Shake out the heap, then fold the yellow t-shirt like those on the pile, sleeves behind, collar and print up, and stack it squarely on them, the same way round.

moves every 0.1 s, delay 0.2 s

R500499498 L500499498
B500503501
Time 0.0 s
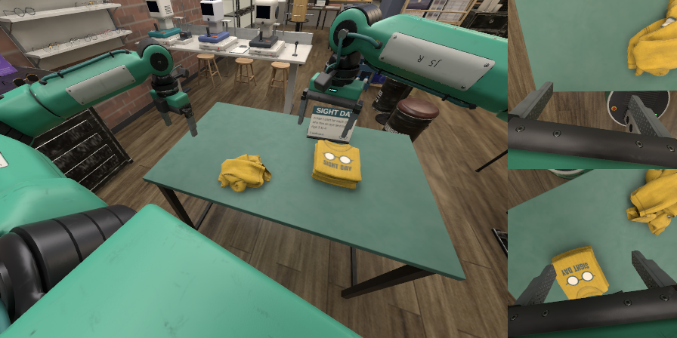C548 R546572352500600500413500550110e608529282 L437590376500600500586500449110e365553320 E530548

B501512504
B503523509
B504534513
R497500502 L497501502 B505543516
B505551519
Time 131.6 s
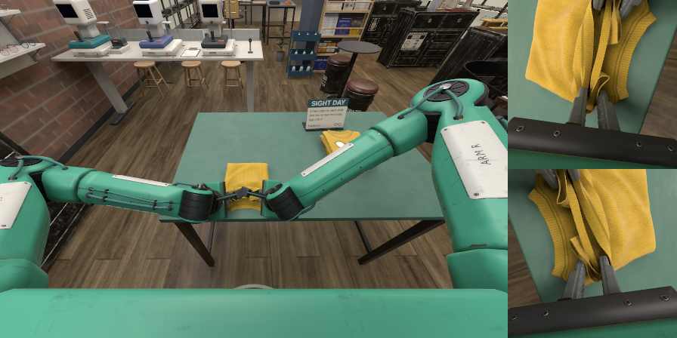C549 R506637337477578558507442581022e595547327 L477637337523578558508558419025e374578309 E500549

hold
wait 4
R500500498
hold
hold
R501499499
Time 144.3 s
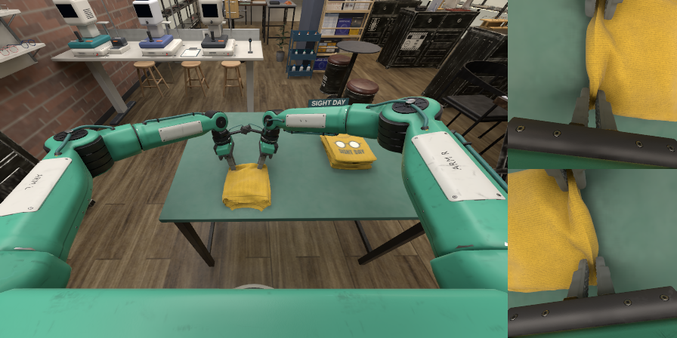C549 R505642377475595479498521598011e585557331 L478642376524595480497480402010e398572325 E500549

R501503498 L500502497500500500500
hold
R500502499 L499502499
hold
hold
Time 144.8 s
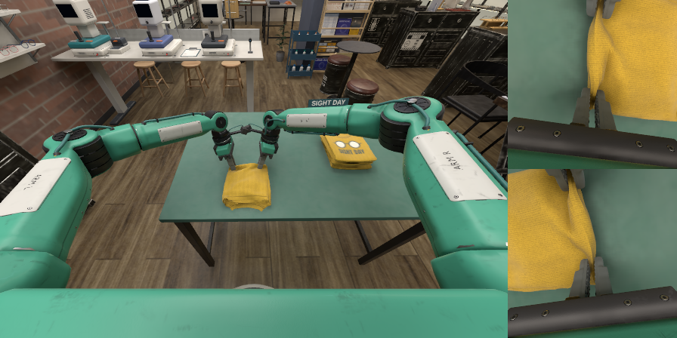C549 R505641377475595479498521598008e585556331 L478641375524595480497480402008e397572325 E500549

R501502498
hold
hold
R500502499
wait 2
R501495498 L499494498
R501487496500499499500 L499486497
R501477494 L500477495
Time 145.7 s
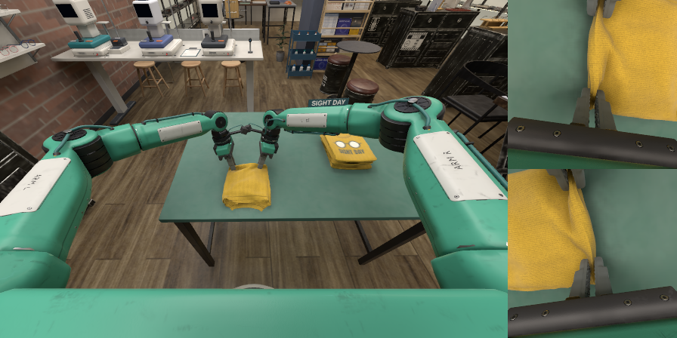C549 R505641376475595479498521598008e585556331 L478641375524595480497480402008e397572324 E500549

R500470493 L500471493
R500467492501500500500 L500468492500499501500
R501468490502500500500 L500468491501499501500e496483500
R501469489503500500500 L500469490502500500500e493484498
R501470489504500500500 L500470489503500500500e492485497
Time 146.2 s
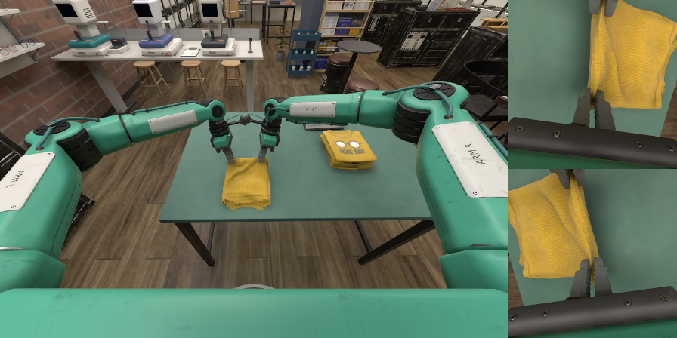C549 R505628373476595480497520598007e589549329 L477628372524595481498480402007e394566323 E500549

R500470488504500500500 L499471487504499500500e491487496
R500470486503501500500 L500471486504499500500e490487495
R500471486503501500500e505492497 L500471486503500500500e492486496
R500472486504500500500e507481492 L501471486503500500500e493486496
R501471487505500500500 L501471486504500500500e494486496
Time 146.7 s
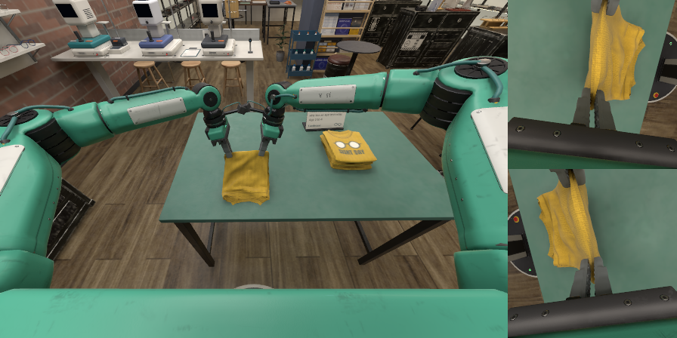C549 R506612367476596487498513599007e595537326 L477612366524596487499487401007e388558321 E500549

R500470486505501500500 L500471486505499500500e493486495
R500471485505501500500 L500471485506499500500e492486494
R500471486506501500500 L500472485507500500500e491486493
R500471486507501500500 L500471486507500500500
R500471487507501500500 L501471488506499500500
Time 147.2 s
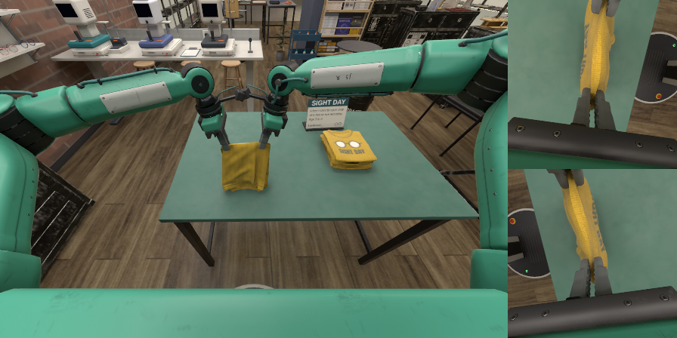C549 R506596360476597496499503600007e600524320 L477596359524597497500497400007e383549318 E500549

R501470491507500500500 L501470492507499500500
R501469496507500500500 L500469496507499500500
R501468499507501500500 L500467499507499500500
R500467501507501500500 L500467501507499500500e502482497
R500467503507501500500 L501468503507500500500e502482497
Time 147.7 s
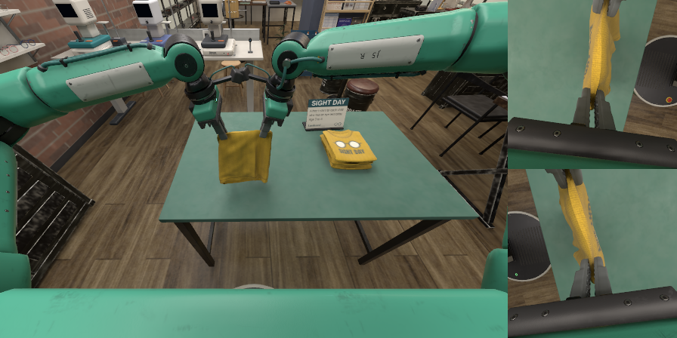C549 R506580356476597510500490599007e603514314 L477580355524597510502510401007e380541314 E500549

R500468505507501500500 L501468504506500500500
R500470506506501500500e498486492 L501471506506499500500
R500474507505501500500 L500474507506499500500
R500480506504500500500 L500480506504499500500
R500486504503500500500 L500485505503500500500
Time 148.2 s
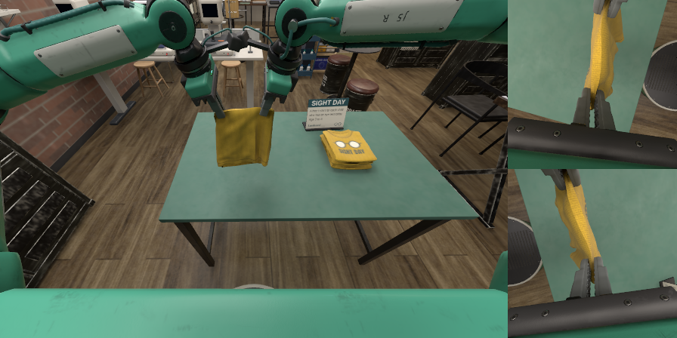C549 R506564358477595522502478598007e604505309 L477564357523595522503522402007e380532313 E500549

R501493502
R501497500501500500500 L500497500
hold
hold
hold
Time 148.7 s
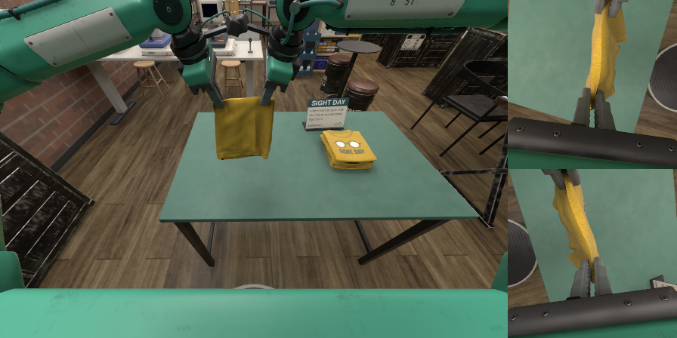C549 R506559360477594525502474597007e603503307 L477559359523594525503525403007e381530312 E500549

hold
hold
hold
hold
hold
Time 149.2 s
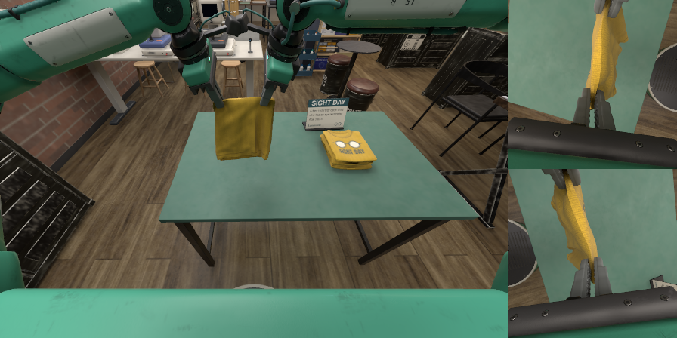C549 R506559360477594525502474597007e603503307 L477559359523594525503525403007e381530312 E500549

hold
hold
hold
hold
hold
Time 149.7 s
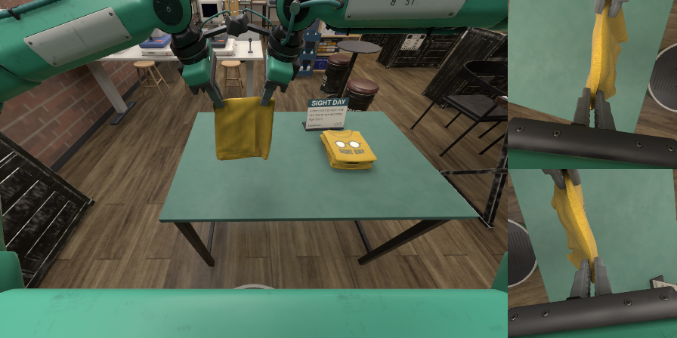C549 R506559360477594525502474597007e603503307 L477559359523594525503525403007e381530312 E500549

B500497500
B501491500
B501482500
B502472500
B503463501
B504455501
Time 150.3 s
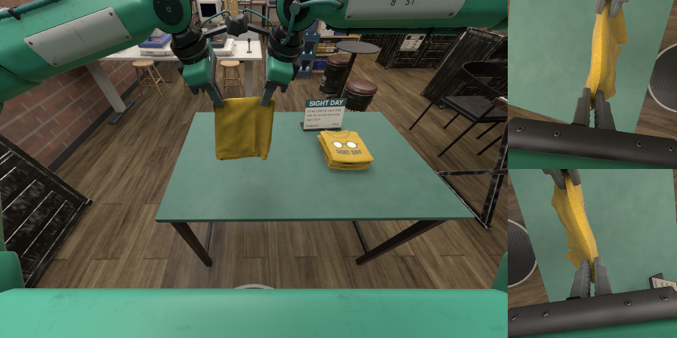C549 R506559360477594525502474597007e603503307 L478559359524594525504525403007e381530312 E500549

B504449500
B504443500
B505438501
B506434501
B505432501
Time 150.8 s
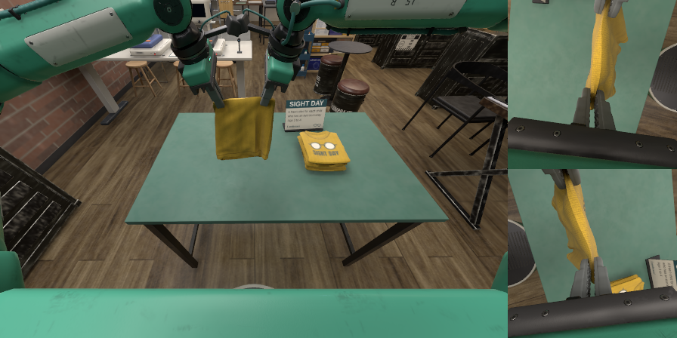C549 R506559360477594525502474597007e601503307 L477559359524594525503525403007e379530312 E500549

B505431501
R500499498 B506432500
B506433500
B505436501
B504441501
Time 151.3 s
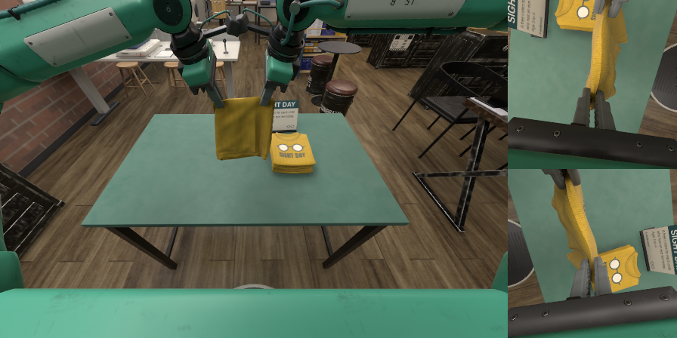C549 R506559360477594525502474597007e599503307 L477559359523594525503525403007e377530312 E500549

B504446500
L498499498 B504452500
B503460501
B502469500
B502477500
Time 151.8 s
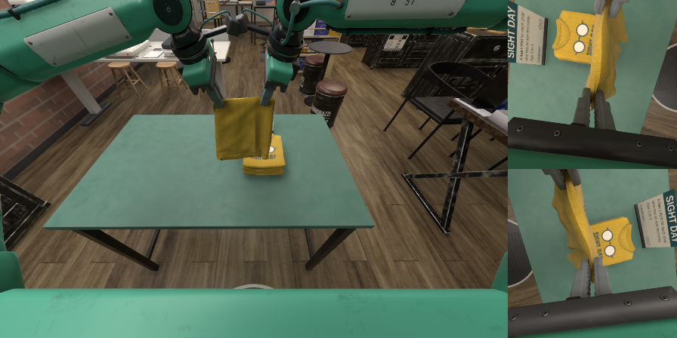C549 R505559360476594525502474597007e600503307 L477559359523594525503525403007e378530312 E500549

B501487500
hold
hold
hold
hold
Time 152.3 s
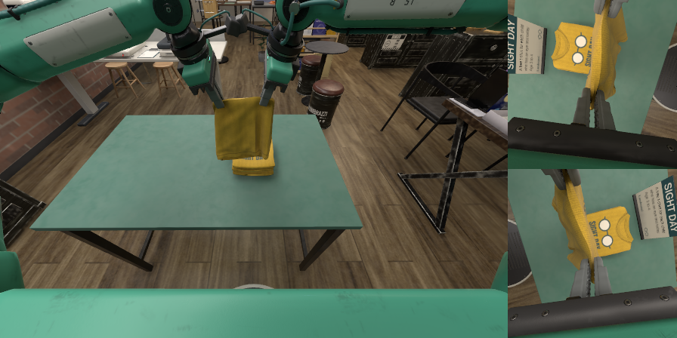C549 R505559360476594525502474597007e603503307 L477559359523594525503525403007e381530312 E500549

hold
hold
hold
hold
hold
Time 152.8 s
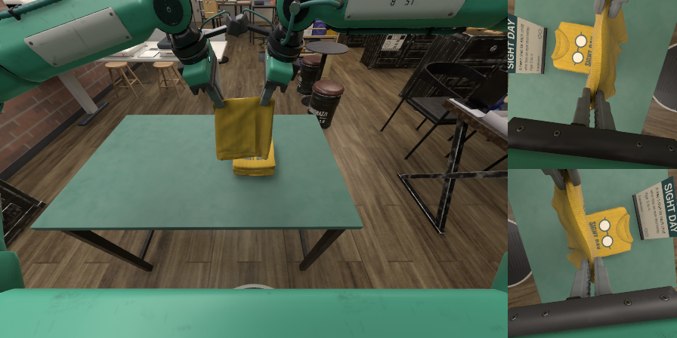C549 R506559360477594525502474597007e603503307 L477559359523594525503525403007e381530312 E500549

hold
hold
hold
hold
R502501508504500500500 L501501508504500500500
